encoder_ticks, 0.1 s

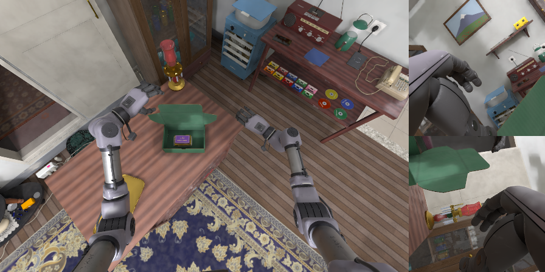R joints 11 19 71 110 -48 -137, 593 -238 172, 83 23 -50, 12 81 57, 50, tips 15 14 124, 23 79 125, 5 79 125, -14 79 122, -35 80 109. L joints 15 8 105 59 -57 -42, 607 153 351, 49 -45 -74, -54 51 -67, 65, tips 15 -6 124, 24 -87 125, 5 -87 125, -14 -87 122, -37 -87 110. Torso joints 688. Base. Camera 216 -5 925, 36 -3 -93, -9 -100 0
2175,2266,2858,3303,1497,493,50,15,14,124,23,79,125,5,79,125,-14,79,122,-35,80,109,2218,2143,3246,2719,1405,1566,65,15,-6,124,24,-87,125,5,-87,125,-14,-87,122,-37,-87,110,688,0,0,2048

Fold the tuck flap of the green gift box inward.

2174,2266,2859,3303,1497,493,50,15,14,124,23,79,125,5,80,125,-14,79,122,-35,80,109,2216,2143,3240,2723,1409,1558,66,15,-7,124,24,-87,125,5,-87,125,-14,-87,122,-36,-87,110,688,0,0,2048
